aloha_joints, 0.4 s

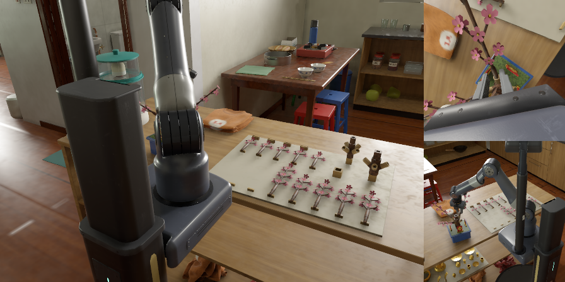R joints -42 43 79 -18 53 -78, 484 303 966, 24 -12 -96, -76 -64 -11, 25. Torso joints 543. Base. Camera -543 -474 1449, 76 48 -44, 52 -85 -3
[-0.725, 0.746, 1.387, -0.316, 0.923, -1.357, 0.22, 0.543, 0.000, 0.000, 0.000]

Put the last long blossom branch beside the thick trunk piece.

[-0.682, 0.605, 1.421, -0.271, 1.062, -1.199, 0.22, 0.543, 0.000, 0.000, 0.000]
